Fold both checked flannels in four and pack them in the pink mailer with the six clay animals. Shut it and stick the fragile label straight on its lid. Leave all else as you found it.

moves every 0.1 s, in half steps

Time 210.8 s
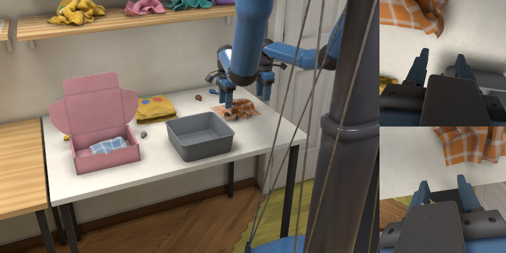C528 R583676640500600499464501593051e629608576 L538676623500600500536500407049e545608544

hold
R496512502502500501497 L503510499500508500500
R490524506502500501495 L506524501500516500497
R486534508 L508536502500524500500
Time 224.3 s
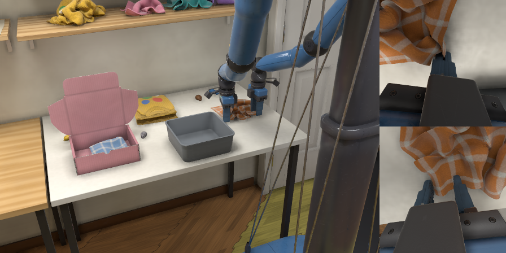C528 R577698646500600501464499593038e618599590 L540698628501600500509500400002e544601558

R501508498497500501496
hold
R504506498
hold
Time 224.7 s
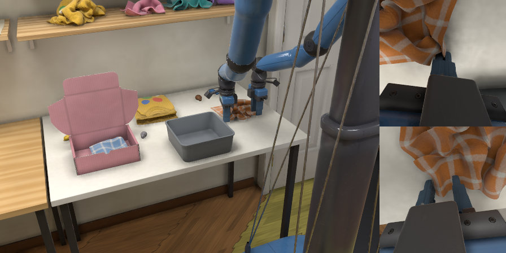C528 R577698646499600501464499593034e619599590 L540698628501600500509500400002e544601558

R502506497498500499497
R502506497498500499490
R502506497498500499497
R502508497498500499505
hold
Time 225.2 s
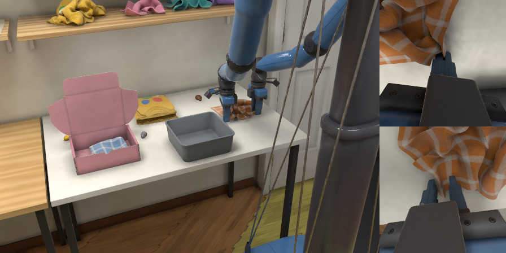C528 R577698646500600501464499593024e619600590 L540698628501600500509500400002e544601558

hold
hold
R503506499
R503506499497500498496
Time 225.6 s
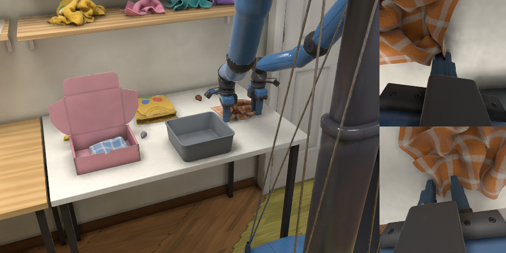C528 R577698646500600501464499593029e619600589 L540698628501600500509500400002e544601558

hold
hold
hold
hold
hold
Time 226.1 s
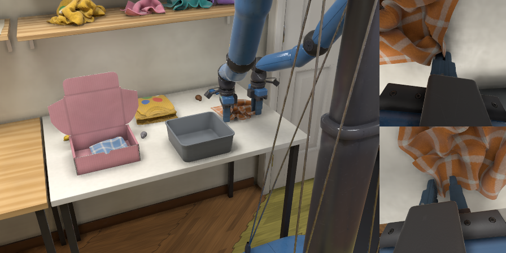C528 R577698646500600500464500593025e618599590 L540698628501600500509500400002e544601558

R502506497498500499496
hold
R502508497
hold
R502506497497500501496
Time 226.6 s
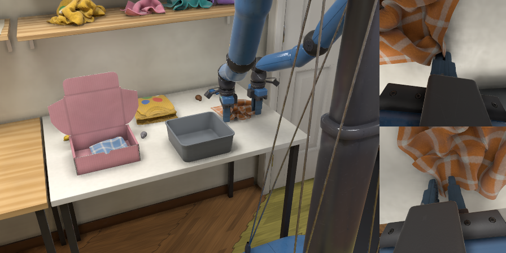C528 R577698646500600501464499593021e618599590 L540698628501600500509500400002e544601558

hold
R502506497498500499497
hold
R502508497498500499497
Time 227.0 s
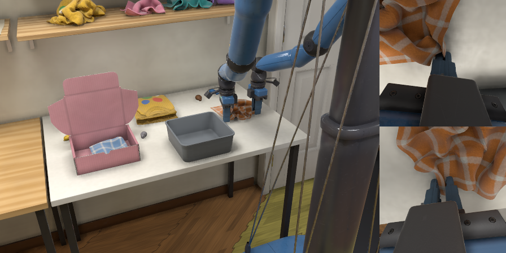C528 R577698646500600501464499593014e619599590 L540698628501600500509500400002e544601558

hold
R502506497
hold
R503506499498500499497
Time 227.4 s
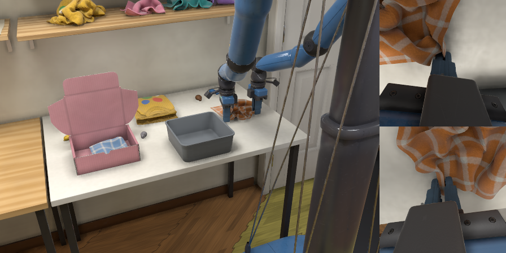C528 R577698646500600501464500593008e618599590 L540698628501600500509500400002e544601558

hold
hold
hold
R501506498497500501497
hold
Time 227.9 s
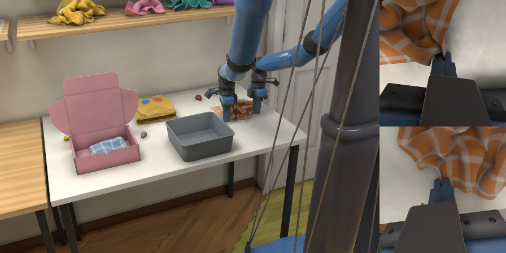C528 R577698646500600500464500593003e618599590 L540698628501600500509500400002e544601558

R501506498500500500504
hold
R501506498500500500495
hold
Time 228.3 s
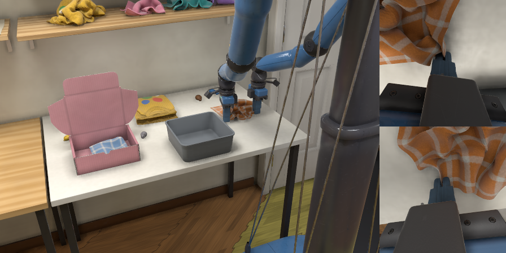C528 R577698646500600500464499593004e619599590 L540698628501600500509500400002e544601558

hold
hold
hold
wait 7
R504492498498500499500 L499490497499498502500
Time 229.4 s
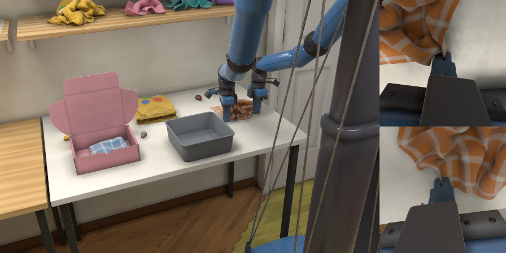C528 R577698646500600501464499593003e619599590 L540698628501600500509500400002e544601558

R506474497 L499470495499494502500
R506452497 L496446495500490500500
R510440494 L495434493502488501500
R514436492 L494430490502488501500
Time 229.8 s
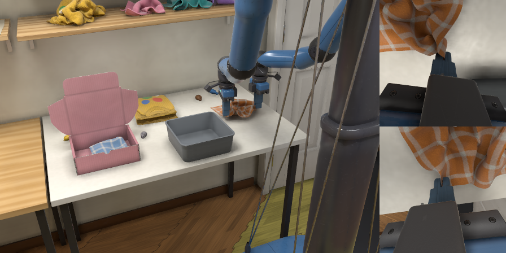C528 R579689645500600500464500593002e624604584 L539687627500600500516500401002e545605550

R514436492502500501500 L495430488502488501500
R515438495505500503500 L492430490503488502500
R516438496508500502500 L487430490505490503500
R517438494508500502500 L486430487508490502500
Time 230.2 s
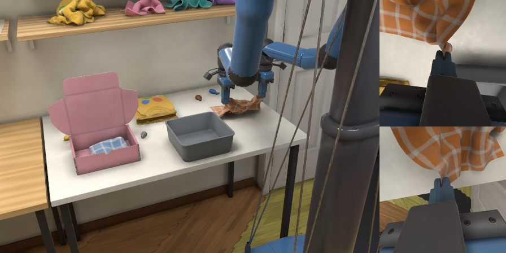C528 R582675643498600504464496593002e629608576 L538672624498600504524504403002e545608543

R517436494508500502500 L487430486508488502500
R516436493508500502500 L489430487508488502500
R513436494508500502500 L490430489508490502500
R510438494506500501500 L493430491507494504500
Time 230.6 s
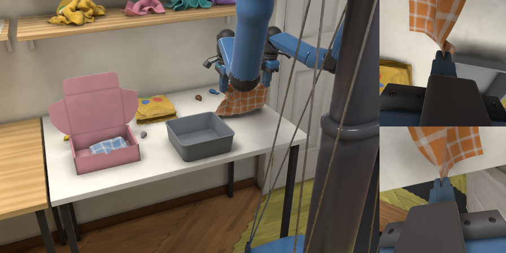C528 R586660642496599510464489593002e634610571 L535656622496599510532511406002e545610537

R507438495506500501500 L495430493505496503500
R507436495508500502500 L497432494506496501500
R507436495507500504500 L497432494508498502500
R506442494505500503500 L497436494507498504500
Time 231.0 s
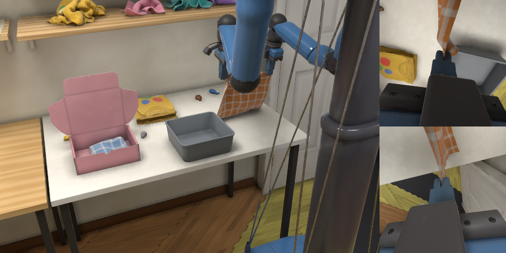C528 R587646641494599515465483592002e635611569 L535641620494599516534517407002e545611536

R503448495504500500500 L499442495505498503500
R502458497504500500500 L499452497504498500500
R501470498 L498466499
R500484500502500501500 L498482499
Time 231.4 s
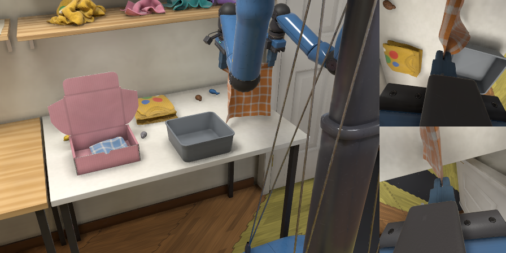C528 R588637640493598518465480592002e634611569 L534630619493598519535520409002e545610538

hold
L500500500502500501500
hold
R503500499
